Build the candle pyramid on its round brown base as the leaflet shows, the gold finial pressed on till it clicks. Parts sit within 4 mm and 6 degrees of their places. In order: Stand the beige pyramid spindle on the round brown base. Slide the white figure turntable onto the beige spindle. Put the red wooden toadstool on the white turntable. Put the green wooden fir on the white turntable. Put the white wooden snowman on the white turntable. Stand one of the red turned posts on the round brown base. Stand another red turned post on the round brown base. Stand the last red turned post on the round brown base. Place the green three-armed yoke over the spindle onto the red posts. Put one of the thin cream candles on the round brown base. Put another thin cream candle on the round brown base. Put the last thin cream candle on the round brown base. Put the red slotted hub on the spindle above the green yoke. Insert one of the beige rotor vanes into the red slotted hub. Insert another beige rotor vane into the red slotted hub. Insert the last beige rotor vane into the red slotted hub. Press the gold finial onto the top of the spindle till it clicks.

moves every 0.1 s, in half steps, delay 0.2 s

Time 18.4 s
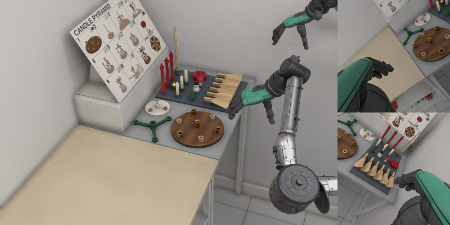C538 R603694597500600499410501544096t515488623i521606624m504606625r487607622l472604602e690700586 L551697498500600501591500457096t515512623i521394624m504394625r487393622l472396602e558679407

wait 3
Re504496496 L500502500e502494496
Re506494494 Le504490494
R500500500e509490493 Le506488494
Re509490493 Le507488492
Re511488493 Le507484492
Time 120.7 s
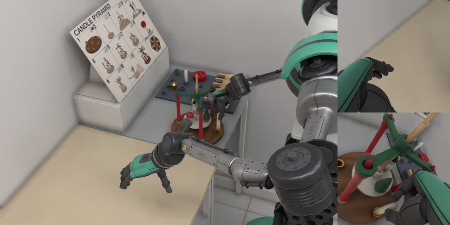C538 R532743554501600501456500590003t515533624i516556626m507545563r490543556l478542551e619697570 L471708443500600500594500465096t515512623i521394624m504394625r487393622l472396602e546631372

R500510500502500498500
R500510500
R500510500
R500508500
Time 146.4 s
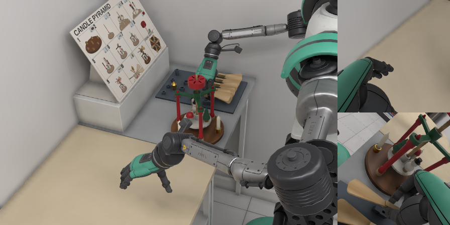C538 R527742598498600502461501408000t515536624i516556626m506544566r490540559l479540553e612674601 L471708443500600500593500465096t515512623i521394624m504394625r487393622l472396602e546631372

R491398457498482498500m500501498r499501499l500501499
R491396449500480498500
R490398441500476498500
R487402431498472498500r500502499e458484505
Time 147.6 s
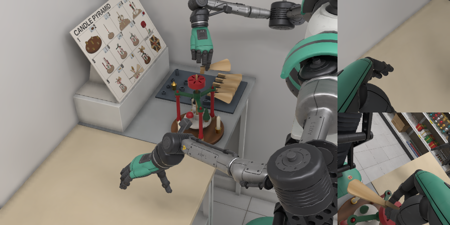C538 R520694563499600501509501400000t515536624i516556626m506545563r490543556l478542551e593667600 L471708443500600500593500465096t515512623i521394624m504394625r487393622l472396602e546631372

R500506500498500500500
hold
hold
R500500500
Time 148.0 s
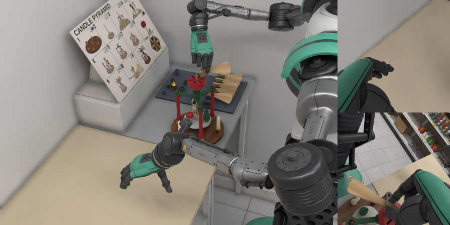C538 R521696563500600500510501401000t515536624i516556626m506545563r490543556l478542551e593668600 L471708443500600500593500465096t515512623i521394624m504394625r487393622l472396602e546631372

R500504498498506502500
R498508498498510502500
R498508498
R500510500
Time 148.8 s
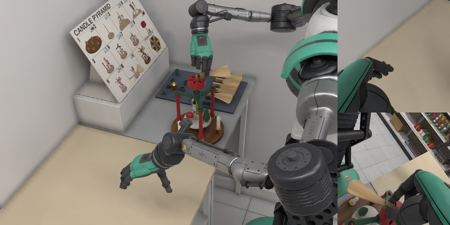C538 R520699562499600500506500400000t515536624i516556626m506545563r490543556l478542551e595669600 L471708443500600500594500465096t515512623i521394624m504394625r487393622l472396602e546631372

R502510500
R502508500
hold
hold
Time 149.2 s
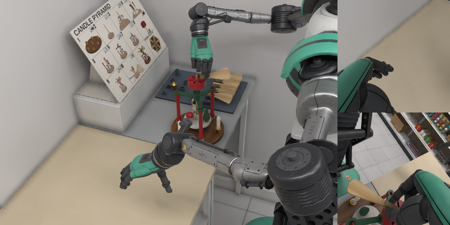C538 R520702562499600499507500400000t515536624i516556626m506545563r490543556l478542551e595670600 L471708443500600500593500465096t515512623i521394624m504394625r487393622l472396602e546631372

Ri502486495
R500498500t501507498i501493498
Rt500499500i500501500
R500496500
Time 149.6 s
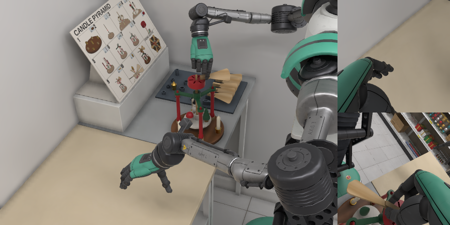C538 R520702562499600500507500400000t515536624i516556626m506545563r490543556l478542551e595670600 L471708443500600500593500465096t515512623i521394624m504394625r487393622l472396602e546631372

Rt500498500i500501500
Rt500498500i500502500
Rt500497500i499503500
Rt500496500i499506499m500501503r500500503l500499503
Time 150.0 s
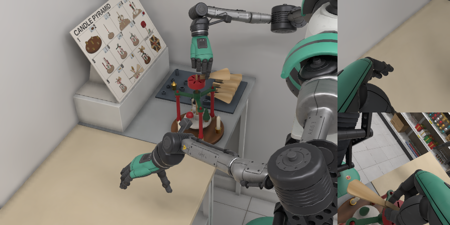C538 R520701562499600499507500400003t515533624i516558626m506545563r490543556l478542551e595670600 L471708443500600500593500465096t515512623i521394624m504394625r487393622l472396602e546631372

R500496502t500498500i499504500m500499507r500498506
R500484502i500503500m500499504r500499504l501497504
R500472502t500499500i500502500m500499506r500498505l501499504
R502466506500502500500m500499505r500499504l501499504
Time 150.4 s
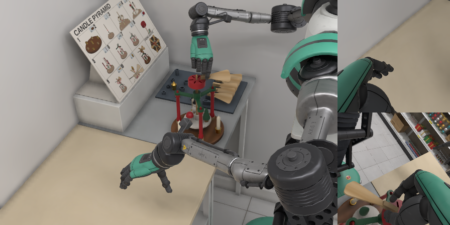C538 R520699563499600499507500400008t515530624i515563626m506544568r490542561l478539555e595669600 L471708443500600500593500465096t515512623i521394624m504394625r487393622l472396602e546631372

R505470516500506500500r500498503
R509492541500512500500m500500502r500500502l500500502
R514518563500518500500m500500502r500500502
R520542586500526500500l500500501
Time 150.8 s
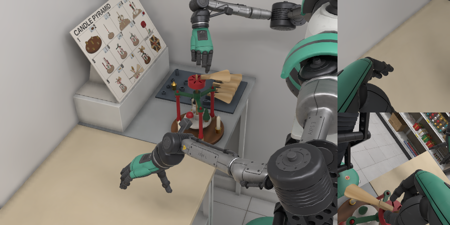C538 R521695567499600500502500400009t515530624i515564625m506543573r490540564l479539558e597667602 L471708442500600500593500465096t515512623i521394624m504394625r487393622l472396602e546631372

R522556598500530500500
R522570596500530498500
R520582588500526498500
R517592579502524500500
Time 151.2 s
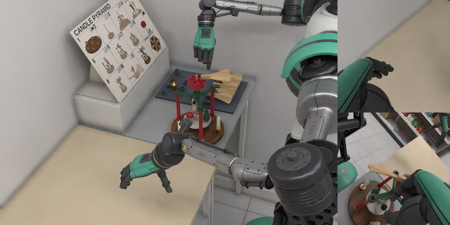C538 R526709589500600499479499402009t515530624i515564625m507543574r490540566l479539559e609666605 L471708443500600500593500465096t515512623i521394624m504394625r487393622l472396602e546631372

R515596573502522500500
R514600563502520500500
R511602549502516500500
R506600530502510500500
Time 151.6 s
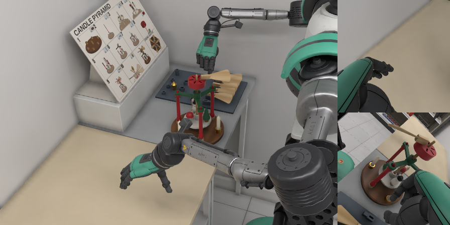C538 R530728603500600500465500406009t515530624i515564625m507543574r490540566l479539559e613669604 L471708443500600500594500465096t515512623i521394624m504394625r487393622l472396602e546631372

R503590514
R500566504
R498540500
R500518498
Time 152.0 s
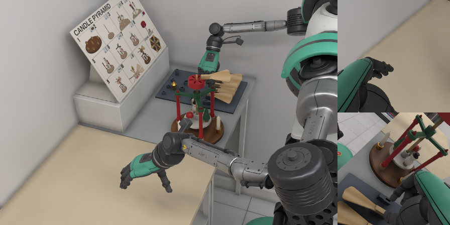C538 R531747607501600500460500408009t515530624i515564625m507543574r490540566l479539559e609675599 L471708443500600500594500465096t515512623i521394624m504394625r487393622l472396602e546631372

hold
hold
hold
R500508500500502504500
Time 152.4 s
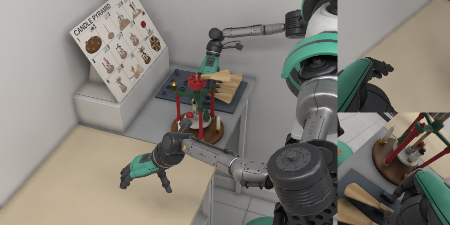C538 R531749607501600500461501408009t515530624i515564625m507543574r490540566l479539559e609675599 L471708443500600500594500465096t515512623i521394624m504394625r487393622l472396602e546631372

R502518502500502506500
R502522500500502504500
R500520500t500503500i500497500
R500516500t500503499i500497499
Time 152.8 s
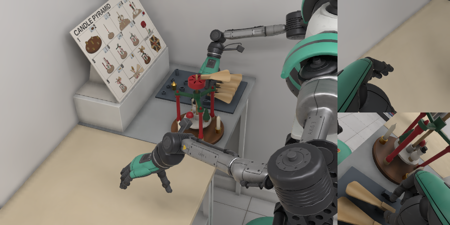C538 R531752607498600500459499409009t515530624i515564625m506543574r490540566l479539559e609677598 L471708443500600500593500465096t515512623i521394624m504394625r487393622l472396602e546631372

R500508500t501508498i501492498m500500498r500500498l500500498
R500504500t500504500i500496500m500501500r500499500l501500500
R500504500t500502501i500498501
Rt500497501i500502501m500500501r500500501l500500501
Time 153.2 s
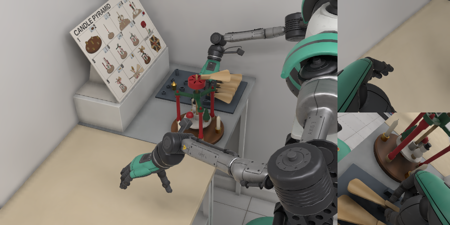C538 R531755607498600500459499409001t515535623i516558624m507543573r490540565l479539558e608677597 L471708443500600500593500465096t515512623i521394624m504394625r487393622l472396602e546631372

Rt501506498i501494498m500500499r500501499l500500499
Rt501513496i502487496m500500497r500500497l500500497
Rt501515495i502486495r500500497
Rt501513496m500500497r500500497l501501497
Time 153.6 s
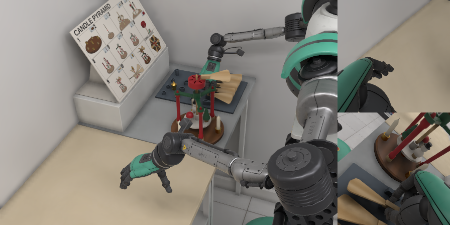C538 R531755607498600500459499409000t516536624i516557625m507544573r490540565l479539558e608677597 L471708443500600500593500465096t515512623i521394624m504394625r487393622l472396602e546631372

Rm500500497r500500497
R500496500m500500497r500500497l501501498
R500486500m500500497r500500497l500500498
R500470500e513486513
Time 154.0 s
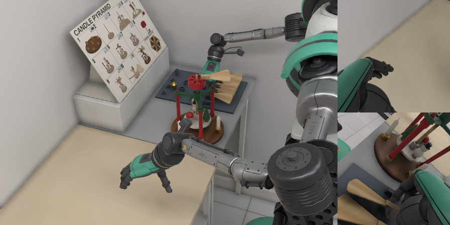C538 R531755607498600500459499409000t515537624i516556625m507544569r490540561l479540555e608677597 L471708443500600500593500465096t515512623i521394624m504394625r487393622l472396602e546631372

R502444500m500500497r500501497l500500498e523476522
R502424500
R502414498498500500500
R500412498m500500497r499501499l500501499
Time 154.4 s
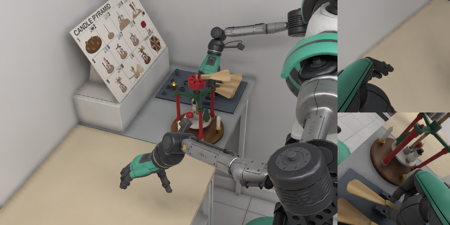C538 R531744607497600501459500409000t515537624i516556625m507544566r490541558l479540553e613673601 L471708443500600500593500465096t515512623i521394624m504394625r487393622l472396602e546631372

R498410494498502500500
R497410488498504500500
R495412480498506500500m500501499r500501499l500501499
R492412471500508500500
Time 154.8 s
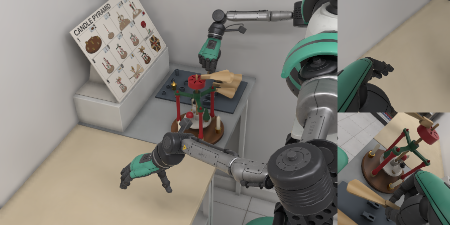C538 R531724606497600500458499409000t515537624i516556625m507544563r490541557l478541552e618667605 L471708443500600500593500465096t515512623i521394624m504394625r487393622l472396602e546631372

R489404455498512500500
R486398441498516500500
R483400429498520500500e505472512
R479410418498524500500e499478510
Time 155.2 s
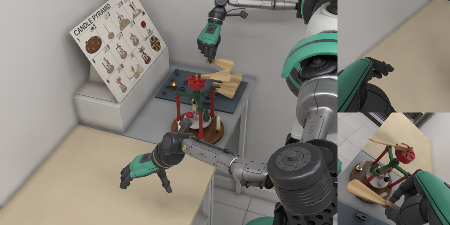C538 R528703597497600500450499414000t515537624i516556625m507545563r490542556l478542551e621661608 L471708443500600500593500465096t515512623i521394624m504394625r487393622l472396602e546631372

R476432406496526502500
R475458396496530502500
R473490390498532502500
R473514392498532502500
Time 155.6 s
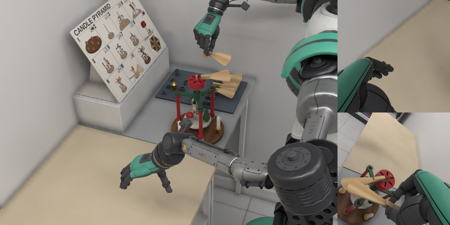C538 R523688577496600500434498425000t515537624i516556625m507545563r490542556l478542551e619659609 L471708443500600500593500465096t515512623i521394624m504394625r487393622l472396602e546630373

R476524408496526502500
R483526431498520502500
R491530461
R497528486500504502500
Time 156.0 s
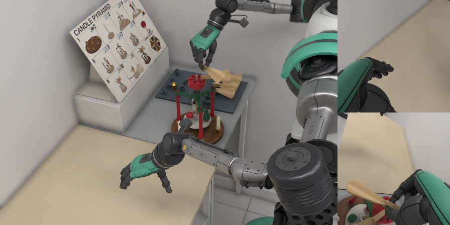C538 R518692557496600500420496440000t515537624i516556625m507545563r490542556l478542551e612666605 L471708443500600500593500465096t515512623i521394624m504394625r487393622l472396602e546630373

R500518498
hold
hold
hold
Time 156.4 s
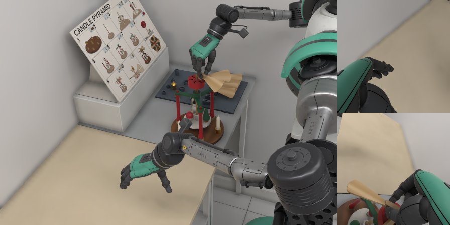C538 R517696555495600500419496441000t515537624i516556625m507545563r490542556l478542551e612668604 L471708443500600500593500465096t515512623i521394624m504394625r487393622l472396602e546630372

R500502500498500500500
R500504502494502498500
R498508504492506497500
R498510504492506499500
R500510502
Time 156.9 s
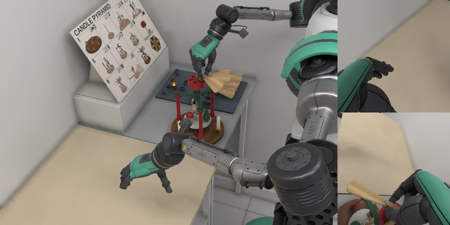C538 R517697555496600497418495443000t515537624i516556625m507545563r490542556l478542551e613668604 L471708443500600500594500465096t515512623i521394624m504394625r487393622l472396602e546630372

R500510500
R500512498
R500512498
R500510500
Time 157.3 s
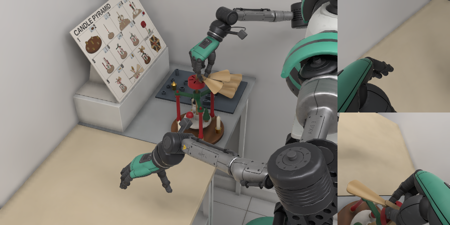C538 R517699555496600495417494444000t515537624i516556625m507545563r490542556l478542551e614669604 L471708443500600500594500465096t515512623i521394624m504394625r487393622l472396602e546630372

R500510500
R500508500
R500504500
hold
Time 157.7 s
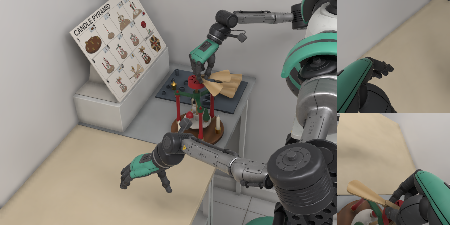C538 R517702555496600495417494444000t515537624i516556625m507545563r490542556l478542551e615670603 L471708443500600500593500465096t515512623i521394624m504394625r487393622l472396602e546630372

hold
Rt501508498i501493498
R500498500t500501500i500499500
Rt500499500i500501500
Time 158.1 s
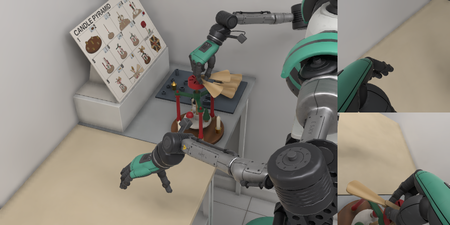C538 R517702555496600495417494444000t515536624i516557625m507545563r490542556l478542551e615670603 L471708443500600500593500465096t515512623i521394624m504394625r487393622l472396602e546630372

R500498500t500498500i500501500
R500498500t500498500i500502500
Rt500498500
R500498500
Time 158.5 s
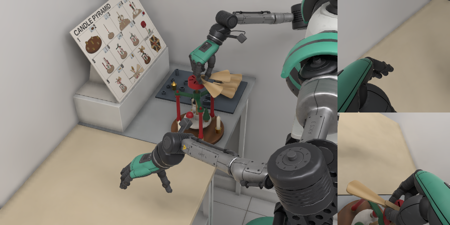C538 R517702555496600495417494444004t515534624i516559625m507545563r490542556l478542551e615670603 L471708443500600500593500465096t515512623i521394624m504394625r487393622l472396602e546630372

R500496500t500498500i499502500m500498503r500500503l500499503
R500484500i499503500m500499504r500499504
R500472502t500498500m500499507r500497505l501498506
R503464510500498500500t500498500i500503500m499500504r500499505l500499503
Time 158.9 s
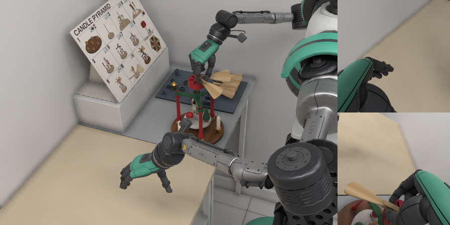C538 R517700555496600495417494444006t515532624i515561625m507544565r490542559l478541553e614669604 L471708443500600500593500465096t515512623i521394624m504394625r487393622l472396602e546630372

R506464524500494500500r500500504l500500503
R515480549502488498500i500501500m500500502r500501503l500500502
R521500576502480498500m500500502r500500502
R528516598502474498500m500500502r500500502
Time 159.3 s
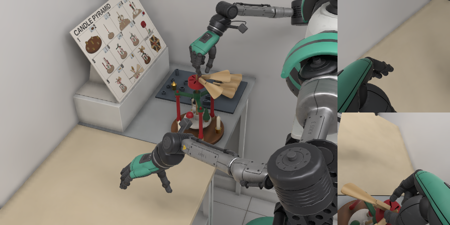C538 R518694561496600495420494440009t515530624i516564625m506544570r490541564l478540557e616665606 L471708442500600500593500465096t515512623i521394624m504394625r487393622l472396602e546630372

R533526610504472496500m500500502l501500501
R533542608504472496500m500500502r500500501
R527560602502472498500m500500502
R524578590502476498500m500500502l500499501
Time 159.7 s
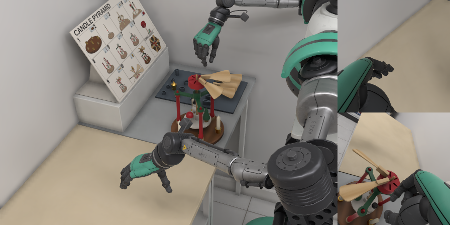C538 R526701586499600497435497424009t515530624i515564625m506544573r490541566l479540559e623659609 L471708443500600500593500465096t515512623i521394624m504394625r487393622l472396602e546630372

R521592578504478498500
R521600572506480498500
R521600570504482500500
R520598567504482500500
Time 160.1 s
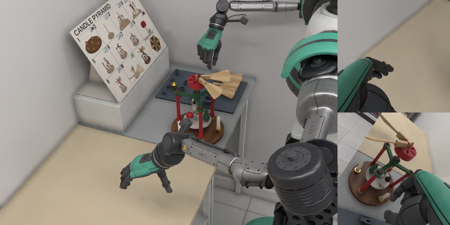C538 R531722603500600498449499414009t515530624i515564625m507543574r490540566l479539560e621663607 L471708443500600500594500465096t515512623i521394624m504394625r487393622l472396602e546630372

R518596563504482500500
R513588547504486500500
R506576526504492498500
R501556510
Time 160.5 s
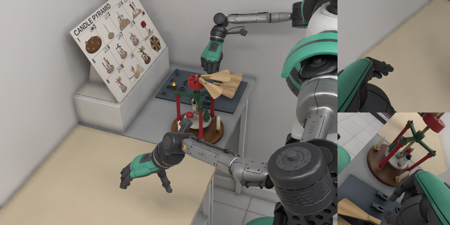C538 R535740614500600499458499409009t515530624i515564625m507544574r490540566l478539560e613670603 L471708443500600500594500465096t515512623i521394624m504394625r487393622l472396602e546630372

R500538504
R500518500
hold
hold
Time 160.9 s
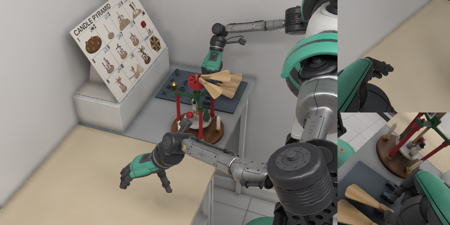C538 R535749615501600500459500409009t515530624i515564625m507544574r490540566l479539560e608673600 L471708443500600500594500465096t515512623i521394624m504394625r487393622l472396602e546630372

hold
R500510502500500504500
R500518502500500506500
R500522500500498504500
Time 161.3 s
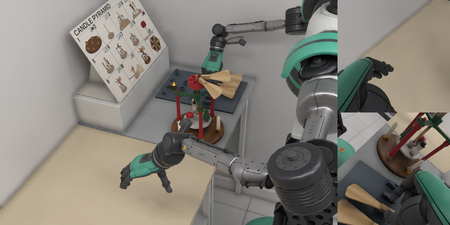C538 R535750616500600500459500409009t515530624i515564625m507543574r490540566l479539560e609673600 L471708443500600500594500465096t515512623i521394624m504394625r487393622l472396602e546630372

R500520500t500502500i500497500
R500514500500500502500i500497499
R500508502t501507498i501493498m500500498r500500498l500501498
R500506500t500503500i500496500m499500500r500500501l501500500
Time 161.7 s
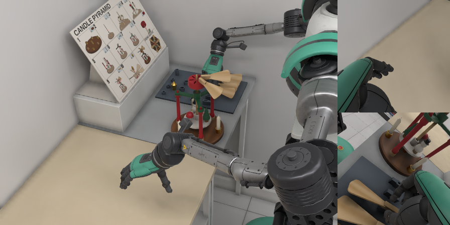C538 R535755616497600500460499408006t515532624i516561625m507544574r490540566l478539560e607675599 L471708443500600500593500465096t515512623i521394624m504394625r487393622l472396602e546630372

R500504500t500503501i500499501m500500501r500500501
Rt500496501i500503501m500500501r500500501
Rt501504499i501495499r500500499
Rt501511497i502489497m500500497r500500497l500500498
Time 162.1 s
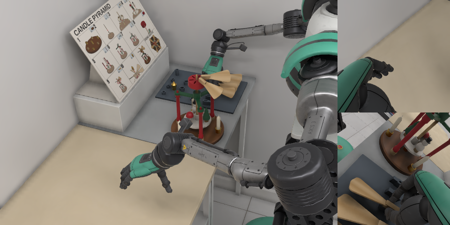C538 R535755616497600500460499408002t515534625i516559625m506543574r490540566l479539560e607675599 L471708443500600500593500465096t515512623i521394624m504394625r487393622l472396602e546630372

Rt501515495i502485495l500500497
Rt501513496m500500497r500500497
Rt501513496m500500497r500500497l501500497
R500498500m500500497r500500497
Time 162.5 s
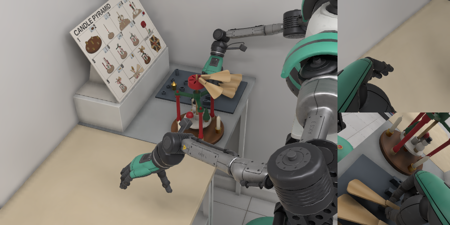C538 R535755616497600500460499408000t515537624i516557625m506544571r490540563l479539557e607675599 L471708443500600500593500465096t515512623i521394624m504394625r487393622l472396602e546630372

R500486500m500500497r500500497l501501498
R498472498m500500497r500500497l500500498
R495448492500506500500
R487426485500514500500m500500497r500501497l500500498
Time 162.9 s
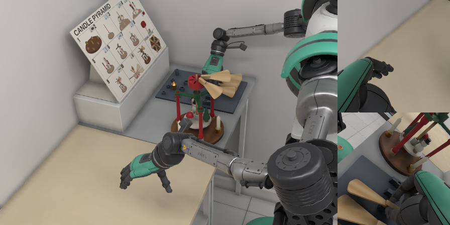C538 R535751615497600500460499409000t515537624i516557625m507544567r490540559l479539554e608674599 L471708443500600500594500465096t515512623i521394624m504394625r487393622l472396602e546630372

R476410472500524500500e545472523
R464402462498532500500m500500497l500501499e541468523
R459398455498538500500
R457398453498540502500m500501498r499501499l500501499
